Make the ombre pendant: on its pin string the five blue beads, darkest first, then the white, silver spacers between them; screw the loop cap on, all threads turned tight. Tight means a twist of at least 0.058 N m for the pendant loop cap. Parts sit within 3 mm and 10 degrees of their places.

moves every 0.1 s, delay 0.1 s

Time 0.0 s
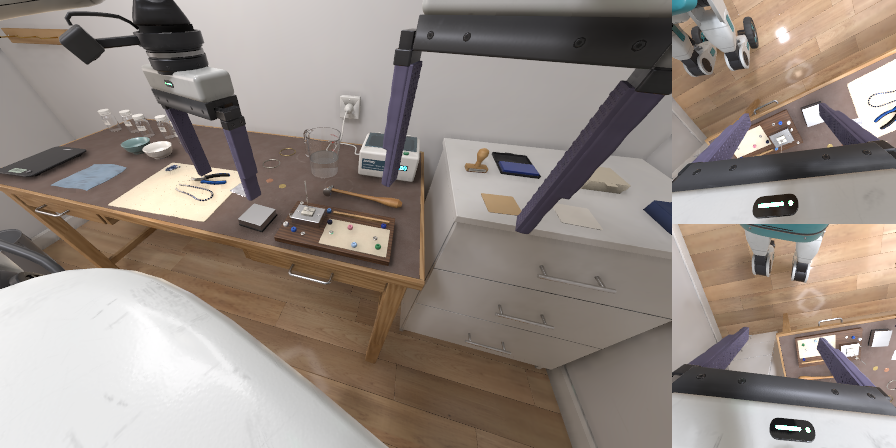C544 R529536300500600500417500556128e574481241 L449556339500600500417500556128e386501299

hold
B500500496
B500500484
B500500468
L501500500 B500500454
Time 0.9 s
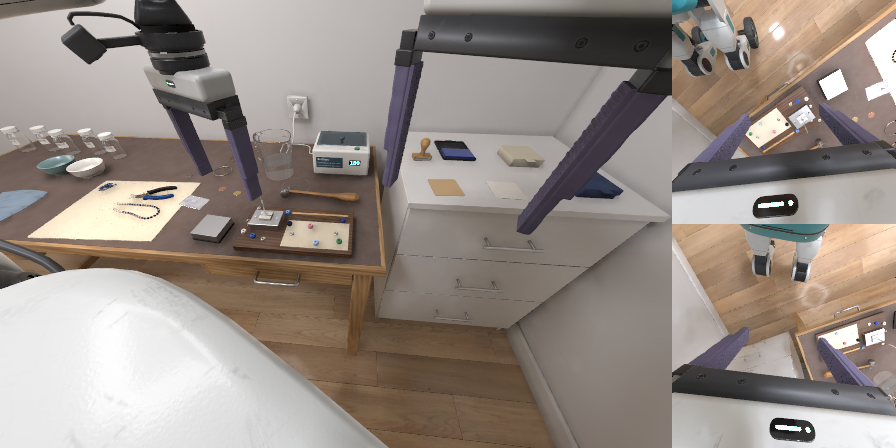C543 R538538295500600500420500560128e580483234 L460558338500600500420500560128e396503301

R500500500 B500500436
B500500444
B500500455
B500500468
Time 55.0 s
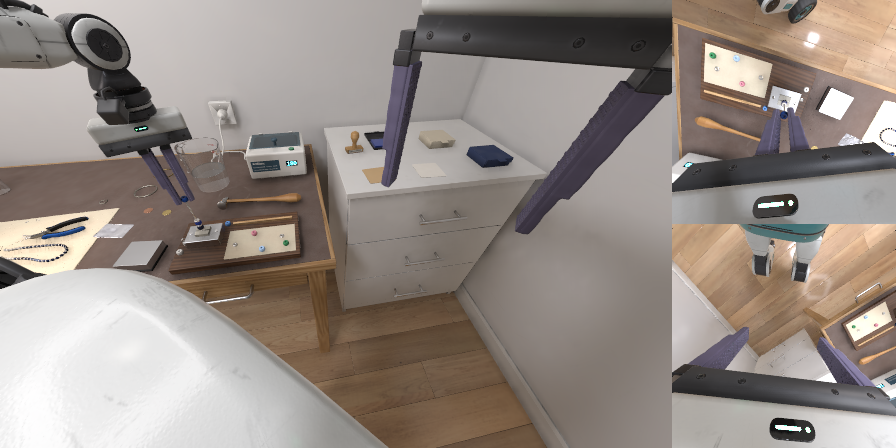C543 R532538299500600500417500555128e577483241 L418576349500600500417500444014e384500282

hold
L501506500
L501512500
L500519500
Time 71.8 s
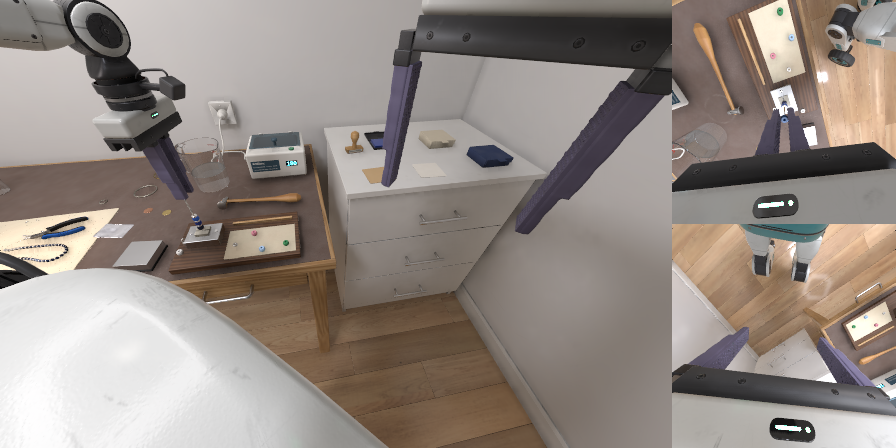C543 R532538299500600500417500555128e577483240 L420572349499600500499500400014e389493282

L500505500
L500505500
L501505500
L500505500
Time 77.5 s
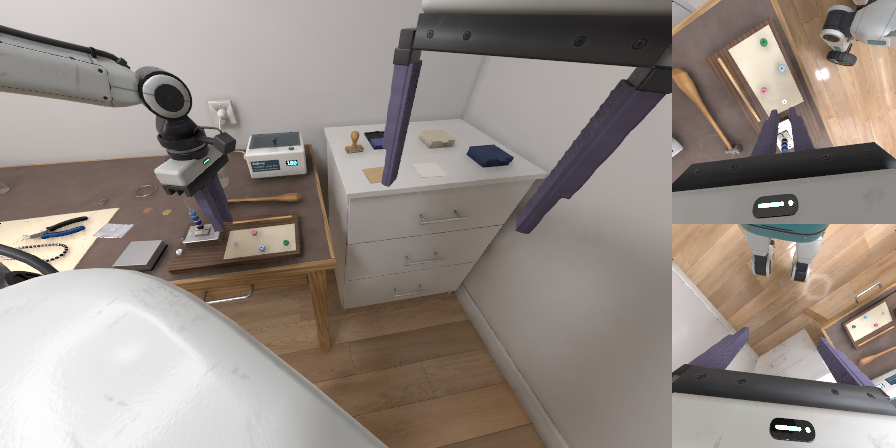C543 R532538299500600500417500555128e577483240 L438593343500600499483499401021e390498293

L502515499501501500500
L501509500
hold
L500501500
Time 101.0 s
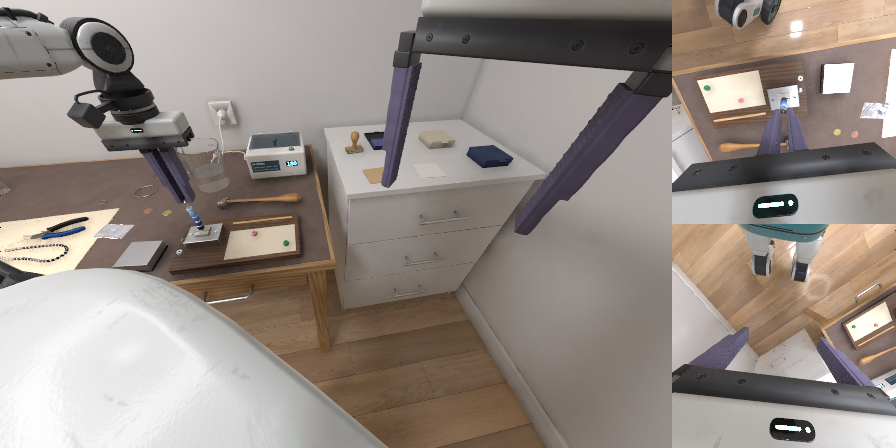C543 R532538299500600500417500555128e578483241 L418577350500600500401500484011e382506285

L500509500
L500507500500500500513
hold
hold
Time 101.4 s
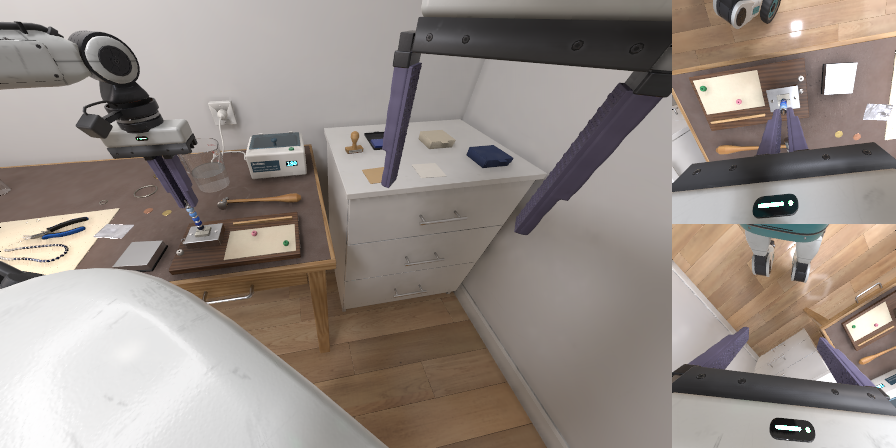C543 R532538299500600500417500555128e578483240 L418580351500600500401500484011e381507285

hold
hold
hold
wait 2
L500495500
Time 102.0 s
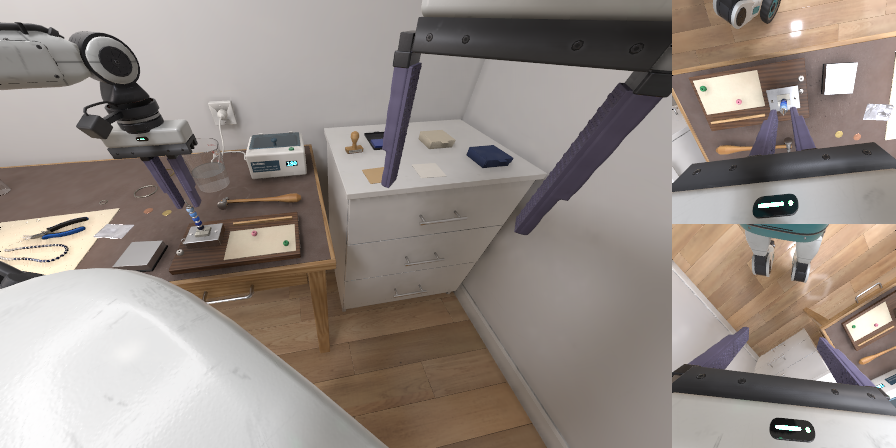C543 R532538299500600500417500555128e578483241 L418580351500600500401500484024e381507285

L500488500
L499481498
L495478494
L489485485
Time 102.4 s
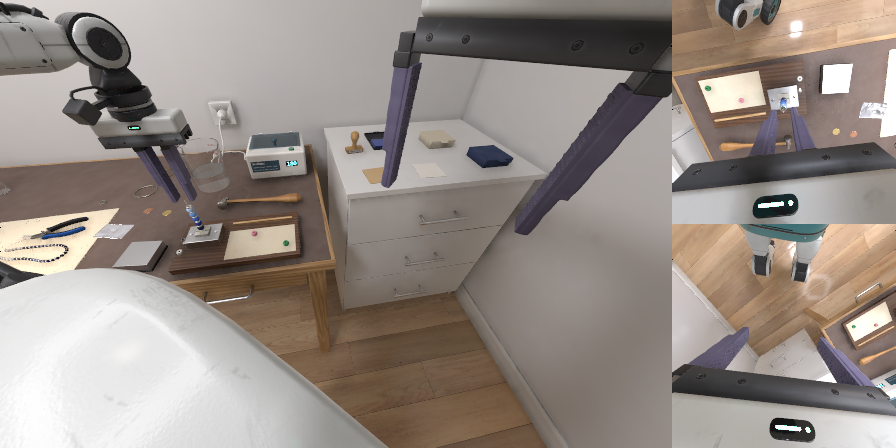C543 R532538299500600500417500555128e578483240 L417573349500600500401500484024e381505283

L484498477
L484513477
L487526481
L490535486
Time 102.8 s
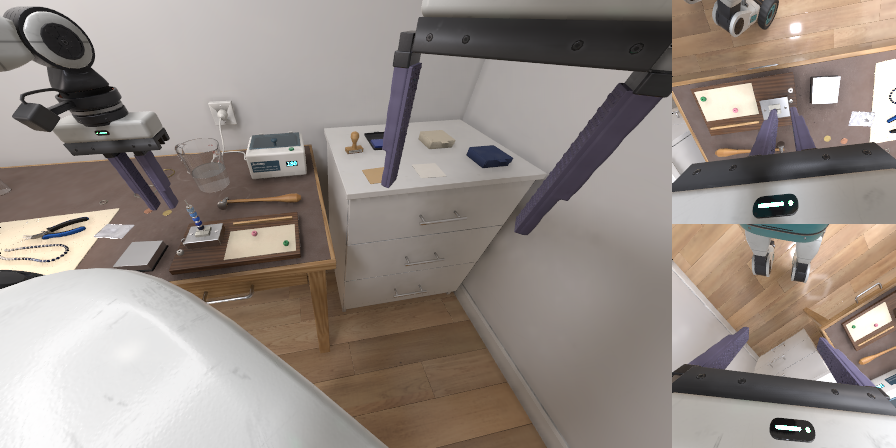C543 R532538299500600500417500555128e578483241 L411578340500600501401500484024e379503272

L493538490
L495535492
L496530494
L497524496
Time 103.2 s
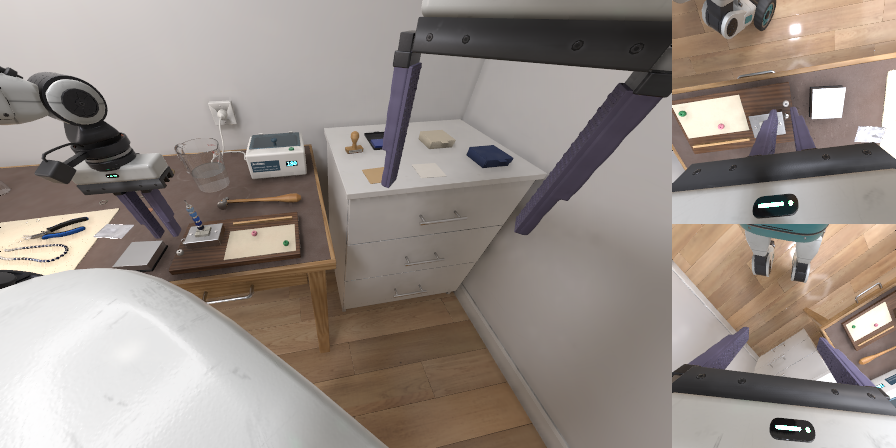C543 R532538299500600500417500555128e578483241 L408593336500600500401500484024e378505270

L499519497
L499513499
L499507500
L500503500
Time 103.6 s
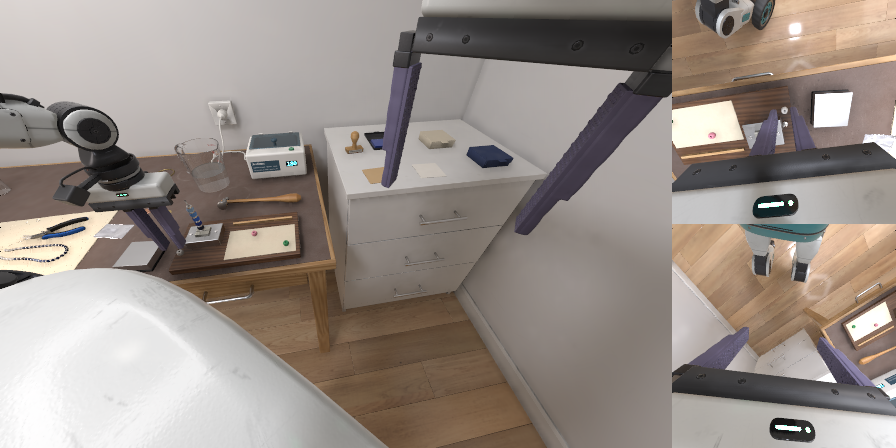C543 R532538299500600500417500555128e578483240 L407599336500600500401500484024e378506271

hold
L500500500
hold
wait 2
L500505501
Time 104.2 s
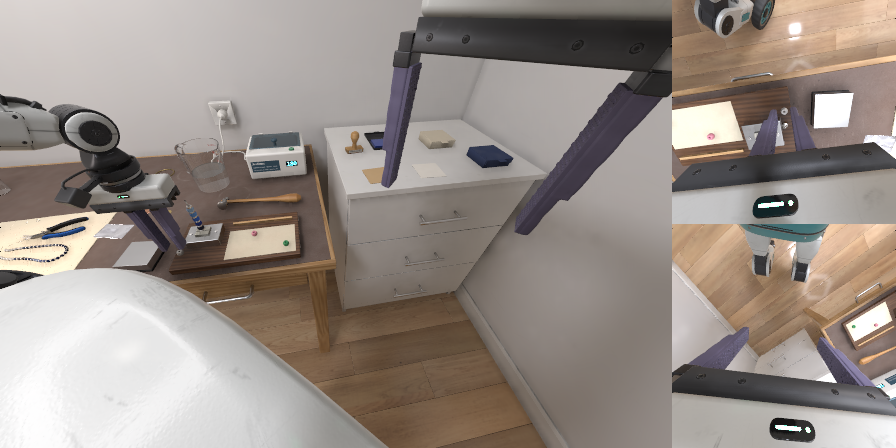C543 R532538299500600500417500555128e578483240 L408599336500600500401500484024e378506271

L500511501
L500514500
L499513499
L500509500
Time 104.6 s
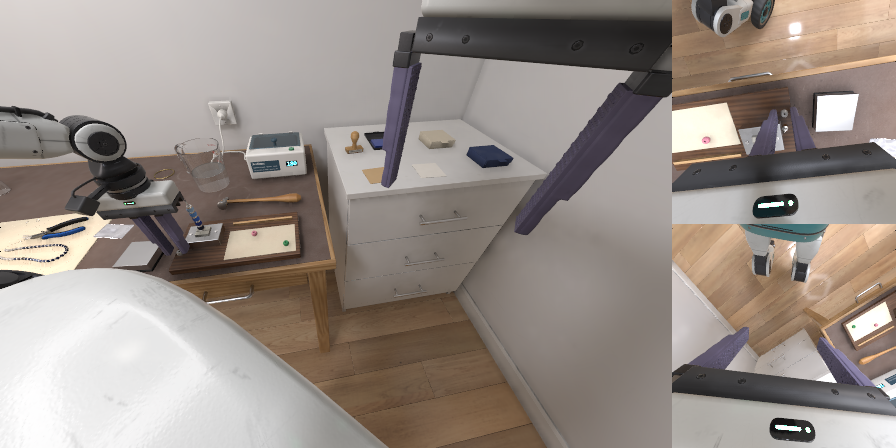C543 R532538299500600500417500555128e578483240 L407605336500600500401500484024e378507273

L500505500
L500502500
L500501500
hold
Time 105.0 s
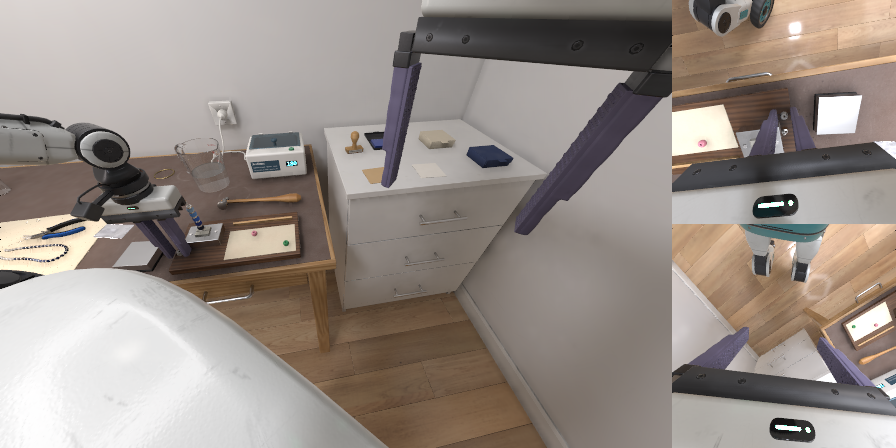C543 R532538299500600500417500555128e578483241 L407606336500600500401500484024e378507274

L500500500500500500484
hold
hold
hold
hold
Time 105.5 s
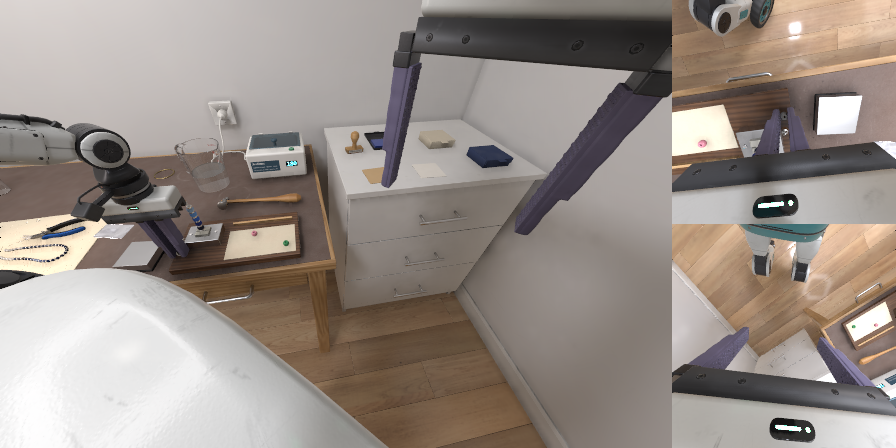C543 R532538299500600500417500555128e578483241 L407606336500600500401500484014e378507274

hold
hold
L500500500500500500504
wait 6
L500494500
L500486500
L501474501500502500500
L501464501500505500500
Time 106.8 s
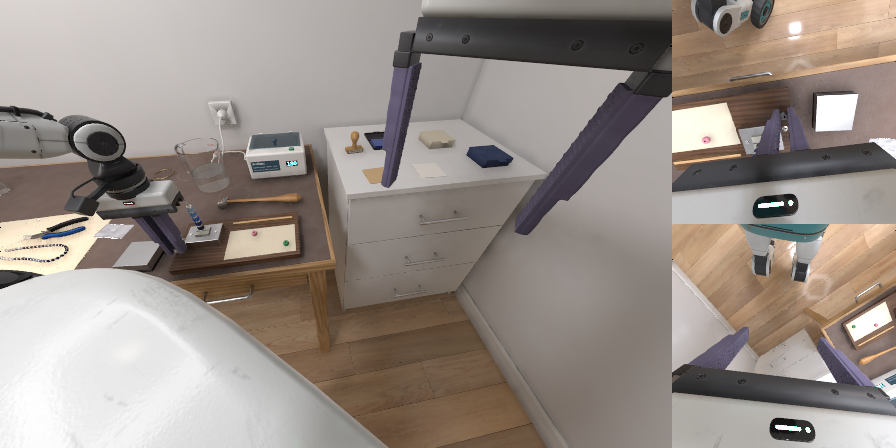C543 R532538299500600500417500555128e578483240 L408600336500600501401500485014e378506272

L502461503500510500500
L504462504499515500500
L504464505499517500500
L505465506500518500500
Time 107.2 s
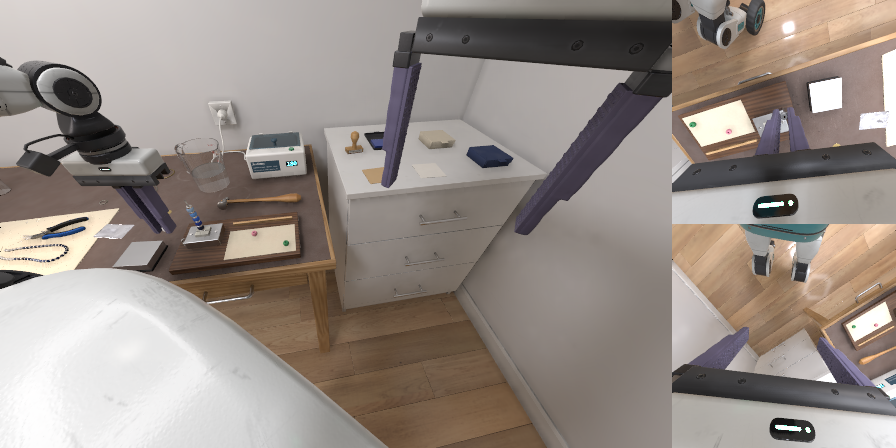C543 R532538299500600500417500555128e577483241 L409583338500600500400500505014e378505269

L507470508500518500500
L509476511499516500500
L512486515499514500500
L513495517500513500500
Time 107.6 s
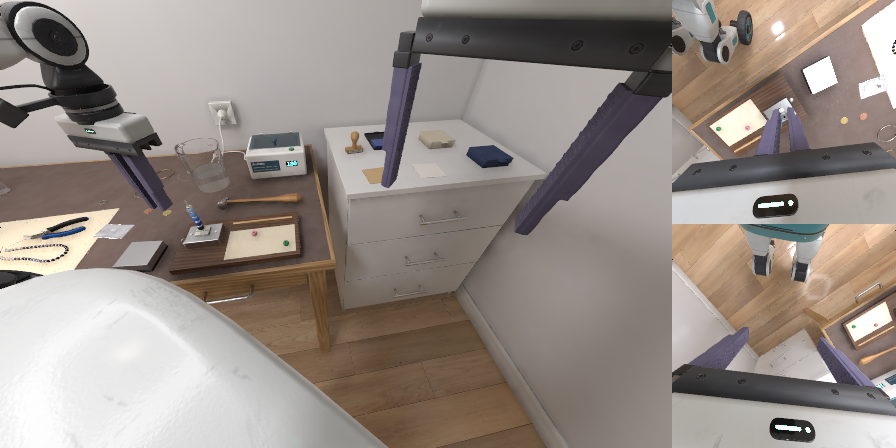C543 R532538299500600500417500555128e577483241 L413572342500600500405500530014e379506276

L512500515500511500500
L510502512500508500500
L507501509501505500500
L504501506501503500500
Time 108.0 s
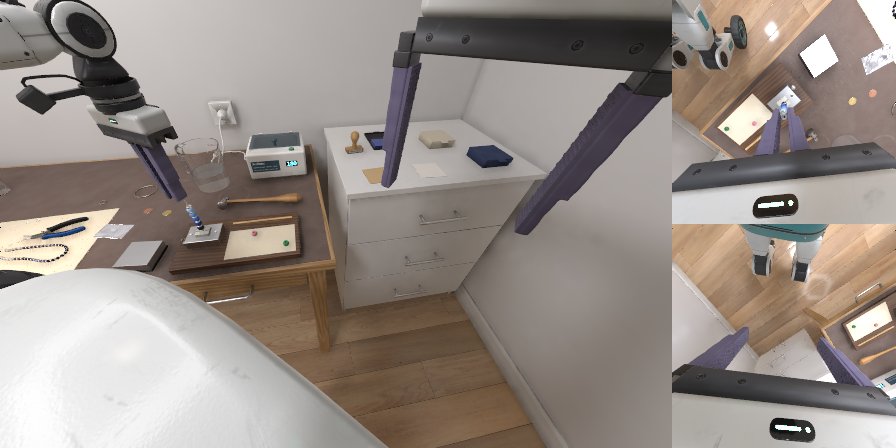C543 R532538299500600500417500555128e577483240 L417572348500600500409500542014e380509283

L502500503
hold
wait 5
L500501500
L500502500
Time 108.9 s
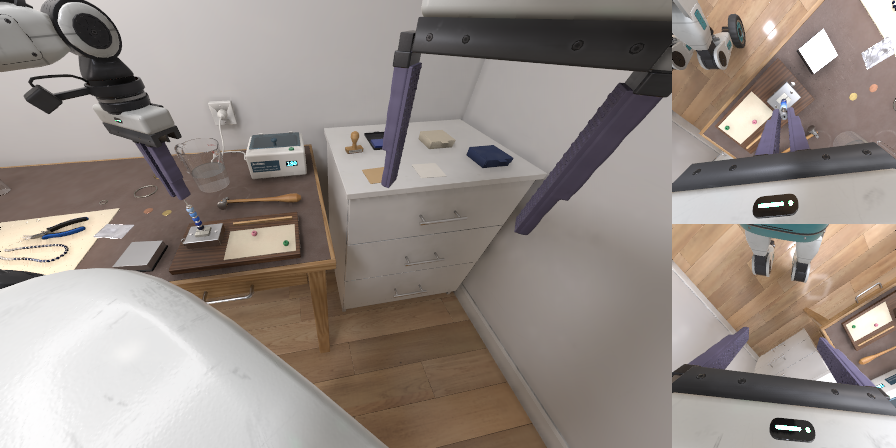C543 R532538299500600500417500555128e578483241 L418572349500600500410500543014e380510284

L500504500
L500505500
L500505500
L500504500
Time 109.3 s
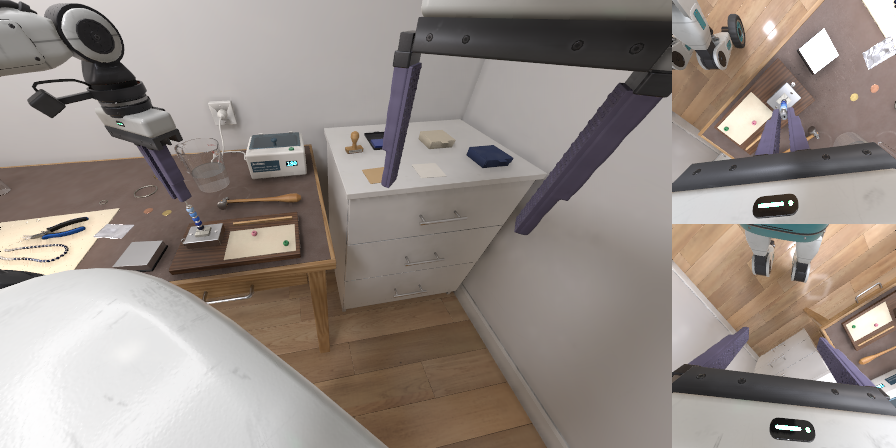C543 R532538299500600500417500555128e578483241 L418574349500600500410500543014e380510284

L500504500
L500505500
L500504500
hold
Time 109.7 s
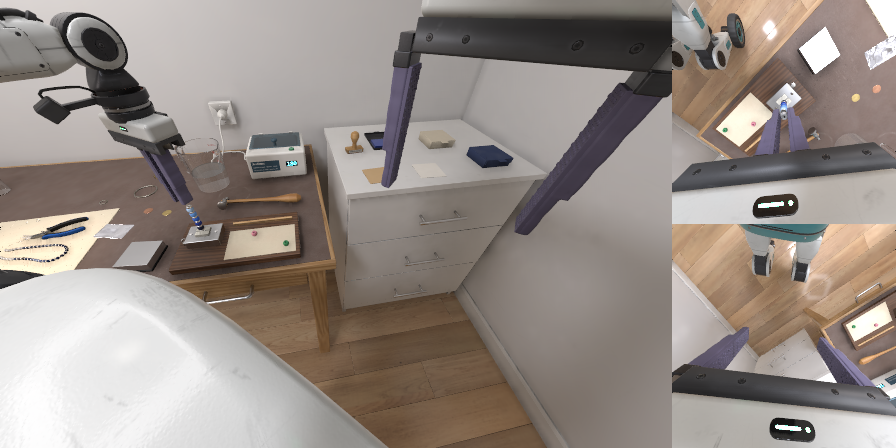C543 R532538299500600500417500555128e578483241 L418576348500600500410500543014e380510284

hold
hold
L500503500
L500507500
L500507500
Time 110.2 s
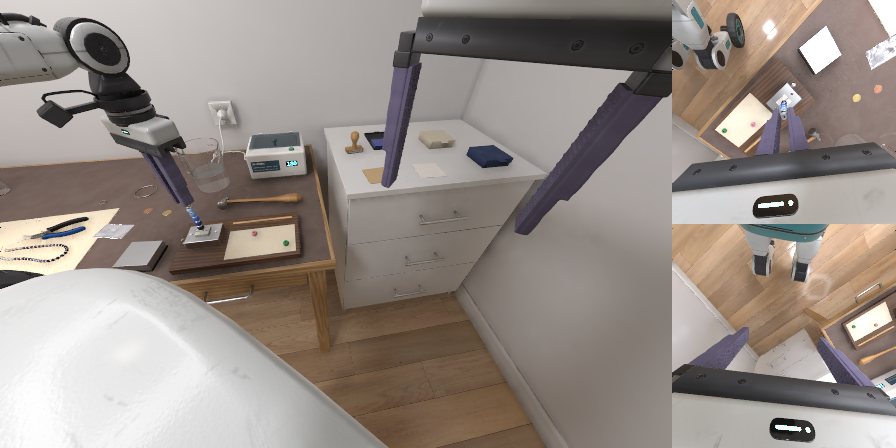C543 R532538299500600500417500555128e578483241 L418578348500600500410500543014e380510284

L500504500500500500510
L500502500500500500507
hold
hold
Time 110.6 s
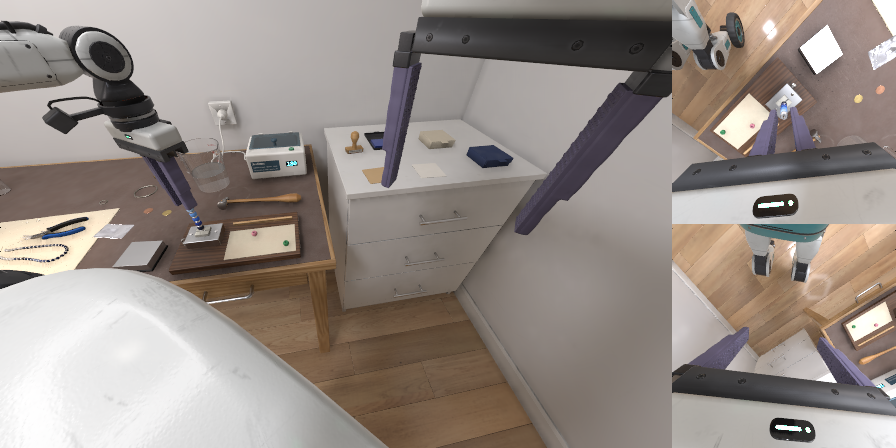C543 R532538299500600500417500555128e578483241 L418579349500600500410500543023e379511284

hold
hold
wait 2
L500494500
L500488500500501500500
